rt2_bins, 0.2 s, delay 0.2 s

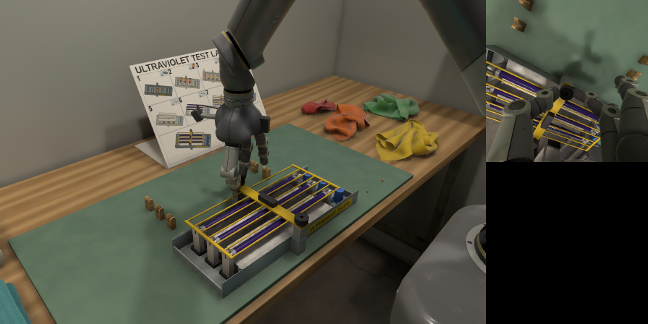R 583 -22 111, 1 -2 -100, 41 -91 2, 22, tips 0 -25 175, 30 95 176, 0 21 178, -30 95 176. Base. Camera 82 494 565, 60 -63 -50, -72 -69 1

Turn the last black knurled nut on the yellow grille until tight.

0 128 128 128 128 128 46 244 128 127 128 128 128 128 128 129 128 128 128 128 128 128 128
